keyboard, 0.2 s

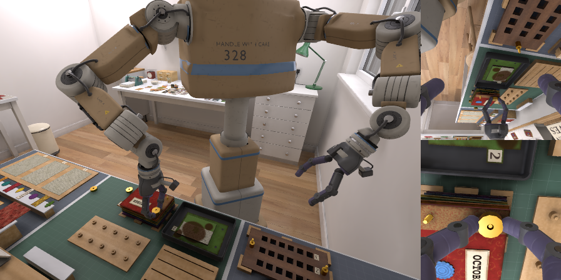R -166 498 448, 0 100 0, -36 0 -93, 19, tips 0 -18 146, 0 17 146. L 268 365 417, -57 82 5, -9 0 -100, 95, tips 0 56 146, 0 -55 147. Base. Camera 560, 1 48 88, 100 -1 0

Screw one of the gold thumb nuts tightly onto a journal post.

R> r2 q5 x1 thumb 0 -9 3 index 0 12 4
